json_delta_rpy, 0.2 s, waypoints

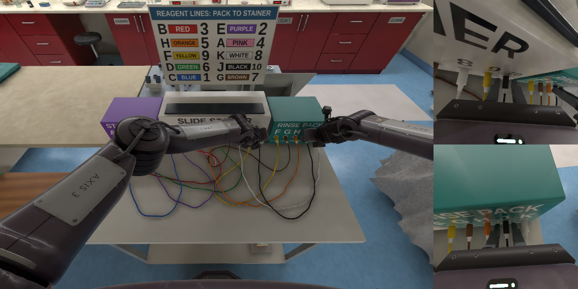R 665 -391 60, 57 0 -82, 0 -100 0, 24. L 664 -180 59, 57 -37 -73, 0 -89 46, 24. Base. Head 0 50. Camera 135 -4 662, 64 0 -77, 0 -100 0

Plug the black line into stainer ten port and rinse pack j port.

{"right": {"position": {"x": -6.4, "y": 0.3, "z": 8.8}}, "left": {"position": {"x": -9.6, "y": 5.6, "z": 15.2}, "rotation": {"roll": 1.0, "pitch": 0.0, "yaw": 0.0}}, "base": {"forward": -0.1, "left": 0.1, "turn_left": 0.0}, "head": {"pan": 0.1, "tilt": 0.0}}
